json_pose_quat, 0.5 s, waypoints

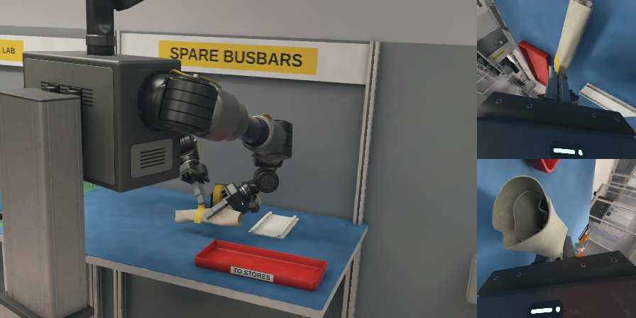R 467 23 949, -60 55 -58, -71 -2 70, 18. L 476 70 990, -26 -66 -71, 90 10 -43, 1. Base. Camera -697 -1003 1514, 76 60 -23, 63 -78 4
{"right": {"position": [0.467, 0.023, 0.949], "rotation": [0.069, 0.556, -0.695, -0.451], "gripper": 0.018}, "left": {"position": [0.476, 0.070, 0.990], "rotation": [0.101, 0.560, 0.735, -0.369], "gripper": 0.001}, "base": [0.000, 0.000, 0.000]}

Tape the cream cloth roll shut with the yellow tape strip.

{"right": {"position": [0.467, 0.023, 0.950], "rotation": [0.069, 0.556, -0.694, -0.452], "gripper": 0.015}, "left": {"gripper": 0.041}}
